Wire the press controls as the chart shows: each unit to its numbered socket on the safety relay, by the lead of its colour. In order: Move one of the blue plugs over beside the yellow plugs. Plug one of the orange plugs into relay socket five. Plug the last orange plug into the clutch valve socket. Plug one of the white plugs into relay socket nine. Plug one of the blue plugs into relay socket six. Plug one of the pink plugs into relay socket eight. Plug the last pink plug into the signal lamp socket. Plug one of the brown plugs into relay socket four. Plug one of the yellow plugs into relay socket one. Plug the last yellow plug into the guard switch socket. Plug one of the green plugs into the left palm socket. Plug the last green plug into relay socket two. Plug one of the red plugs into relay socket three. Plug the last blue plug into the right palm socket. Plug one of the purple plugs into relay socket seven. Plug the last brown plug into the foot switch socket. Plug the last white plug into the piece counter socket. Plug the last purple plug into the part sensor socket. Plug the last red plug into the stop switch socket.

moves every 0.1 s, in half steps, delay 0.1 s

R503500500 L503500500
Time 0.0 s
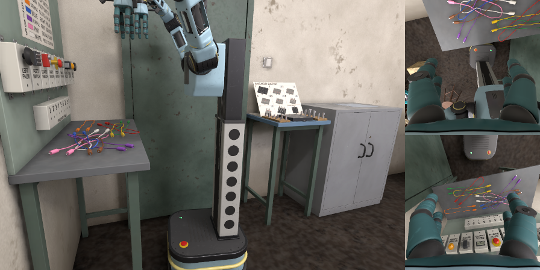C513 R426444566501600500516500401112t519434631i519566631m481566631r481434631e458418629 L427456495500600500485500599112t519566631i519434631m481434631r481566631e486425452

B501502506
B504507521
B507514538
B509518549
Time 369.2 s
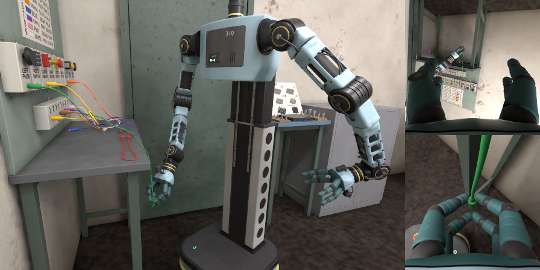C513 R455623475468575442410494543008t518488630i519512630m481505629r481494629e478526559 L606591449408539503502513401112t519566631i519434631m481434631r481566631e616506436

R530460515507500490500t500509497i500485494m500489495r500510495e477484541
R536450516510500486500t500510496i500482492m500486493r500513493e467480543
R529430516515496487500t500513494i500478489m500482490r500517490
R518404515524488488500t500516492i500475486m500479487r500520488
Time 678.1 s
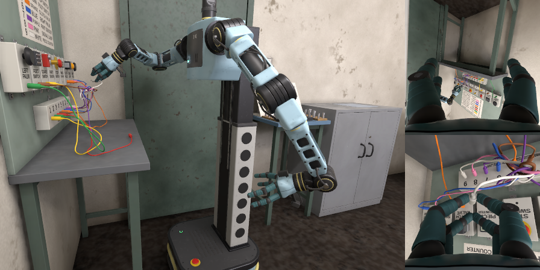C513 R368498554423564499502500400008t518489630i519513631m481505627r481495628e437473626 L552591443416539538463513408112t519566631i519434631m481434631r481566631e556506427

R454506483500470500500
R455508463500464500500t500522489m500473481
R454508456500464503500
R455510461500470503500
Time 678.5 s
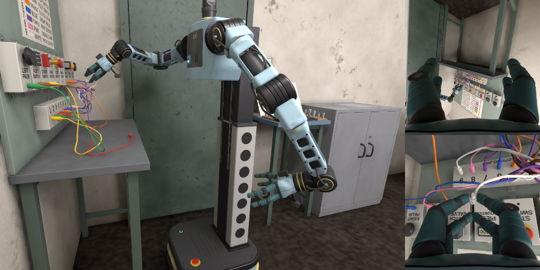C513 R360499553425565488516500401008t518489630i519513630m481505627r481495628e437473627 L552591443416539538463513408112t519566631i519434631m481434631r481566631e556506427

R460514467500478500500
R462514473500486500500
R464514477500490500500
R475510486500492503500r500527481
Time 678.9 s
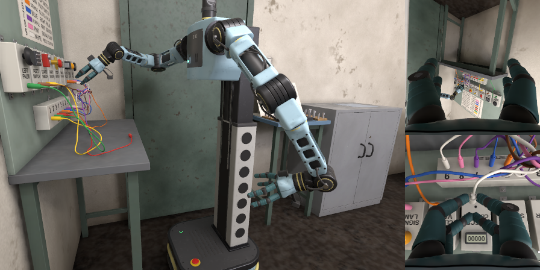C513 R352502547428565477531500405008t518488630i519513630m481505627r481495628e434476623 L552591443416539538463513408112t519566631i519434631m481434631r481566631e556506427

hold
R499502498
R503500500500500500500
hold
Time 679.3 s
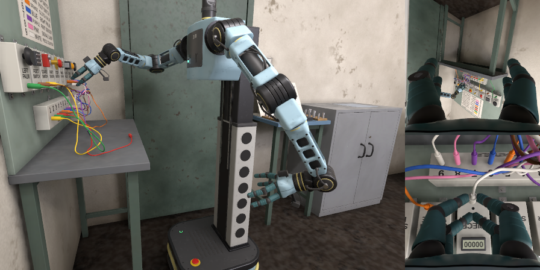C513 R349503545428564474534500406008t518488630i519512630m481505627r481495628e432477621 L552591443416539538463513408112t519566631i519434631m481434631r481566631e556506427

hold
R500498500
hold
hold
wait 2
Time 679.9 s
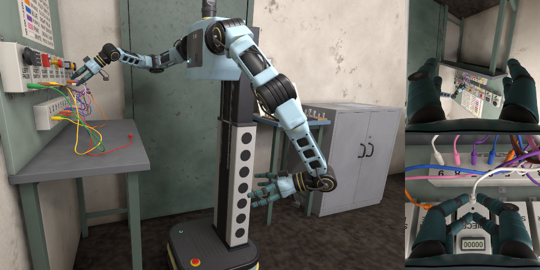C513 R349503545428564474534500406008t518488630i519512630m481505627r481495628e432477621 L552591443416539538463513408112t519566631i519434631m481434631r481566631e556506427

hold
hold
hold
R492490499499496508500
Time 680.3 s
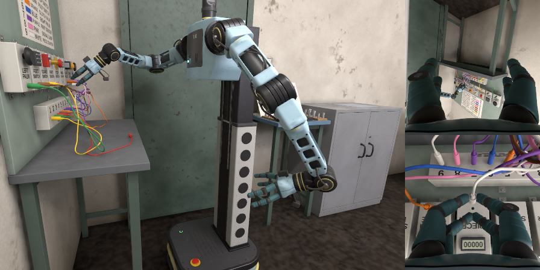C513 R349503545428564474534500406008t518488630i519512630m481505627r481495628e432477621 L552591443416539538463513408112t519566631i519434631m481434631r481566631e556506427

R481484494496492515500
R475486493495492513500
R478492493
R486496498
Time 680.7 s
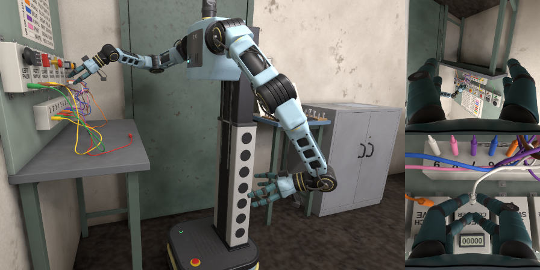C513 R345501543425559470537500407008t518488630i519512630m481505627r481495628e432478621 L552591443416539538463513408112t519566631i519434631m481434631r481566631e556506427

Rt500521490i500463474m500474482
hold
hold
hold
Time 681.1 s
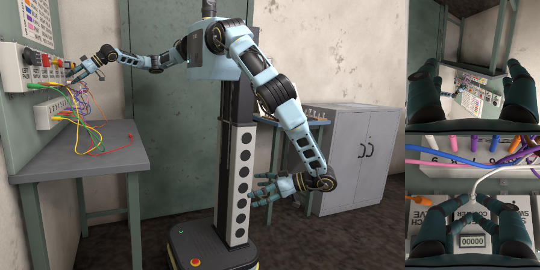C513 R344501543425559470537500407008t518488630i519512630m481505627r481495628e432478620 L552591443416539538463513408112t519566631i519434631m481434631r481566631e556506427

Rt500522489r500526482
hold
hold
R500498500
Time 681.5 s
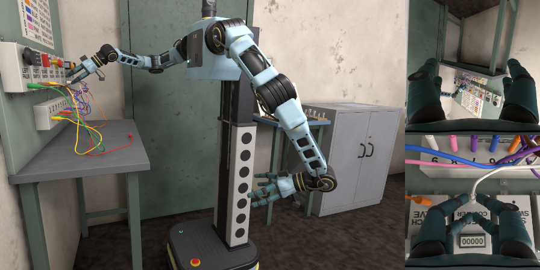C513 R344501543425559470537500407008t519488630i519512630m481505627r481495628e432478620 L552591443416539538463513408112t519566631i519434631m481434631r481566631e556506427

R496498498
R492498496
R488500496t500521490i500464475m500475483
R489500498500500503500
R493500500497500510500
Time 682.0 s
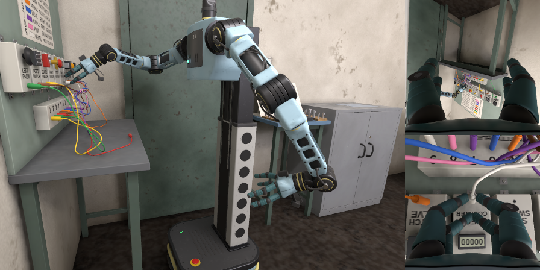C513 R342501542425559470537500407008t519488630i519512630m481505627r481495628e431479618 L552591443416539538463513408112t519566631i519434631m481434631r481566631e556506427

R498498501494500516500
R500500500494500516500
R500500500495500513500
R497500500
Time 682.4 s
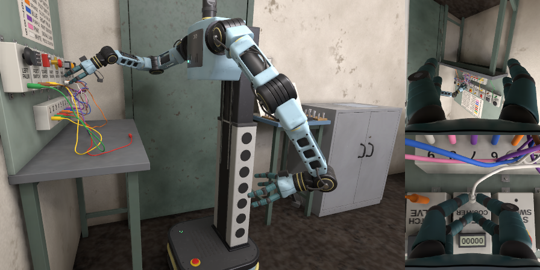C513 R342501542421553469537501407008t519488630i519512630m481505627r481495628e432479619 L553591443416539538463512408112t519566631i519434631m481434631r481566631e556506427

R494498499
R490498497500500503500
R485498496
R481498494
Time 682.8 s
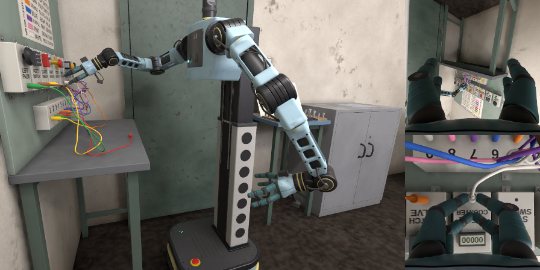C513 R342501542419550468537501407008t519488630i519512630m481505627r481495628e432480619 L553591443416539538463512408112t519566631i519434631m481434631r481566631e556506427

R478498493500500503500
R478500493496500508500
R479502495495500513500
R483502497494500519500
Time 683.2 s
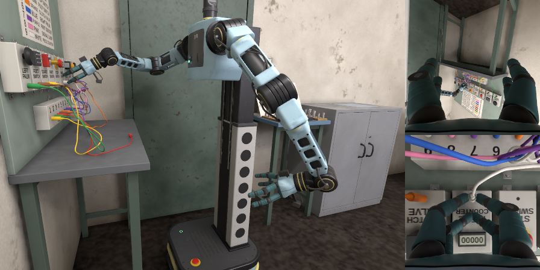C513 R340500541419549468537501407008t519488630i519512630m481505627r481495628e431481618 L553591443416539538463512408112t519566631i519434631m481434631r481566631e556506427

R483502497492498520500t499524487i500466478
R483502497492498520500
R485504496493500517500e508508504
R485504496495500513500i500465477m500473481r500527481
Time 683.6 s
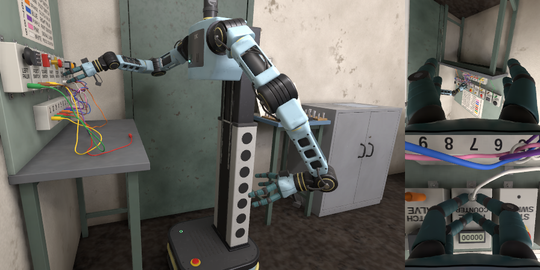C513 R340500542415539466537501407008t519488630i519512630m481505627r481495628e434482620 L553591443416539538463512408112t519566631i519434631m481434631r481566631e556506427

Rt499524487i500464476r500528480
hold
R484502494500500503500
hold
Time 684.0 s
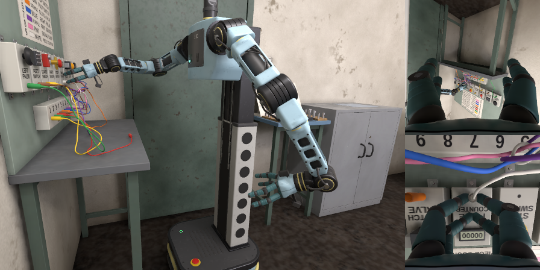C513 R340500542413535466537501407008t519489630i519512630m481505627r481495628e434482621 L553591443416539538463512408112t519566631i519434631m481434631r481566631e556506427

hold
R494502499
R504500502
R507500503
hold
